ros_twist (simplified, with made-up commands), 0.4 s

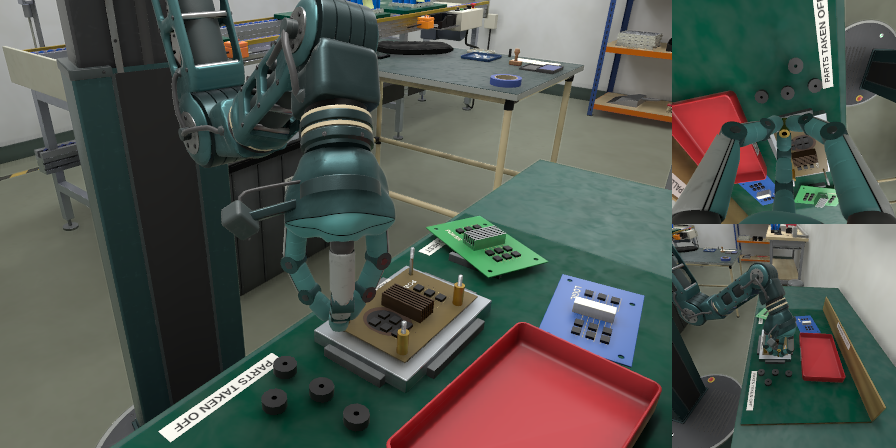R 484 -7 119, -1 1 -100, -88 48 1, 7, tips 0 -11 152, 10 6 151, -11 6 152. Base. Camera 842 -242 428, -75 49 -46, 55 84 0

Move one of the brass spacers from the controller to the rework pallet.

twist: {linear: {x: 0.068, y: -0.119, z: -0.081}, angular: {x: 0.00, y: -0.01, z: 0.08}}
gripper: {position: 0.000}
thumb: {thumb_x: 0.000, thumb_y: 0.000, thumb_z: 0.000}
index: {index_x: 0.002, index_y: 0.001, index_z: 0.002}
middle: {middle_x: 0.000, middle_y: 0.000, middle_z: 0.000}
cmd_vel: {linear: {x: 0.000, y: 0.000}, angular: {z: 0.000}}
